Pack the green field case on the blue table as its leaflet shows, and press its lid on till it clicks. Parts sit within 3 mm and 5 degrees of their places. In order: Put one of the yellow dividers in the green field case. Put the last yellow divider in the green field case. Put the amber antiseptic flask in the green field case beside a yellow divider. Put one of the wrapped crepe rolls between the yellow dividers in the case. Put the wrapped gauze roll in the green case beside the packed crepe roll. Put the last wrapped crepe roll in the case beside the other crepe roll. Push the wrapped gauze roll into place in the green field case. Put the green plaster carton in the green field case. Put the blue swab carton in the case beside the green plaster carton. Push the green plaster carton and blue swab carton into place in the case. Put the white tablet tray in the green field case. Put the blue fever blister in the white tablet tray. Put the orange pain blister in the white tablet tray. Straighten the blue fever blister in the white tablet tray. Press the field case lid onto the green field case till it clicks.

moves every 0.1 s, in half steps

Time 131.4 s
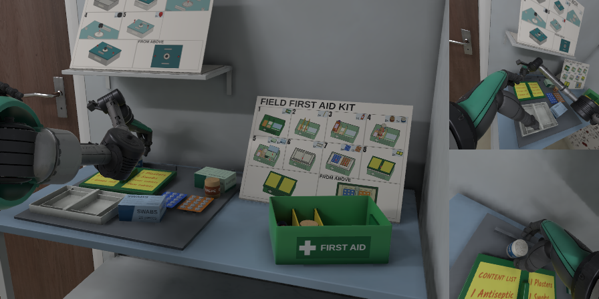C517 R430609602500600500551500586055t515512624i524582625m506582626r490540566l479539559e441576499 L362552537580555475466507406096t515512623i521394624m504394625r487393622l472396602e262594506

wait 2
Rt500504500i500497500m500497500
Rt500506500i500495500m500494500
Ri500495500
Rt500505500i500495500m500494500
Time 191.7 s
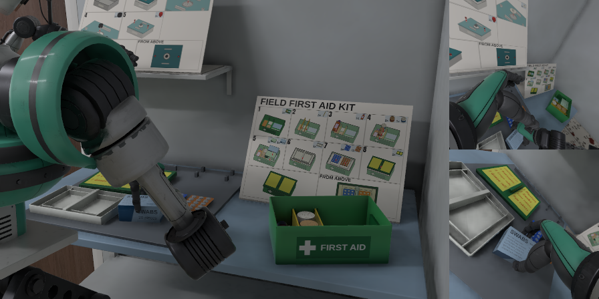C517 R450612515500600500512500599063t515507624i524585625m506586625r491540566l479539559e491591422 L438528528571555456443507418096t515512623i521394624m504394625r487393622l472396602e330565517

Rt501513500i499494500m500495500l501500497
Rr500500497
Rt501512499i499493500m500493499r500500497l501501497
hold
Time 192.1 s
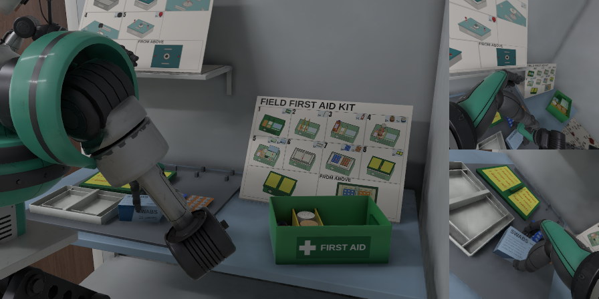C517 R450612515500600500512500599061t515509624i523585625m506585625r491540562l479540556e491591422 L438528528571555456443507418096t515512623i521394624m504394625r487393622l472396602e330565517

Rr499500497l500500498
Rr499500497l500500498
hold
R500482500r500501498l500501498
R502452499
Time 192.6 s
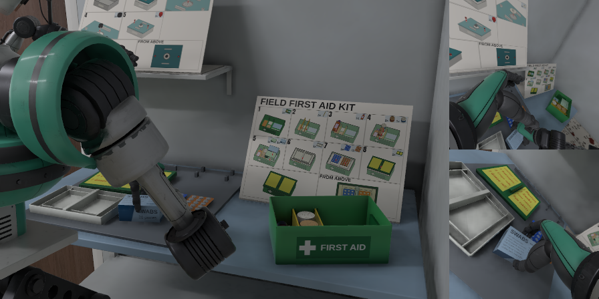C517 R450611515500600500512500599061t515509624i523585625m506585625r490540558l479540553e491591423 L438528528571555456443507418096t515512623i521394624m504394625r487393622l472396602e330565517

R527434497502498499500
R567440488m500494499r500501499l500501499
R601454481499496498500
R613464478
